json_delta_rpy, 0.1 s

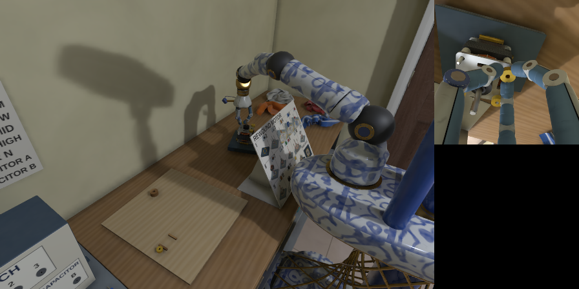R 619 -264 116, 0 -1 -100, 6 -100 1, 14, tips 0 -13 146, 13 8 147, -14 9 146. Base. Camera 65 734 681, 49 -69 -53, -82 -58 0

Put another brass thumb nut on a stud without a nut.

{"arm": {"position": {"x": 0.1, "y": -0.1, "z": -1.9}, "grip": 0.00}}
